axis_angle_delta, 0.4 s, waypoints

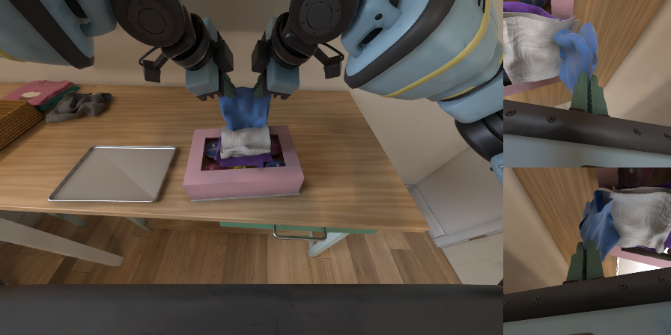R 575 -17 209, 51 32 -80, -84 -2 -55, 2. L 575 49 209, 53 -32 -79, 84 4 54, 2. Base. Head 0 52. Camera 203 0 401, 62 0 -79, 0 -100 0

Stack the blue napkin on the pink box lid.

right position: -4.9 0.0 -4.4; rotation: 0.05 -1.00 -0.06 2.8; gripper: 0.0
left position: -4.7 -0.1 -4.3; rotation: -0.01 -1.00 -0.01 3.0; gripper: 0.1
base: 0.0 0.0 0.0
head: -0.1 0.0
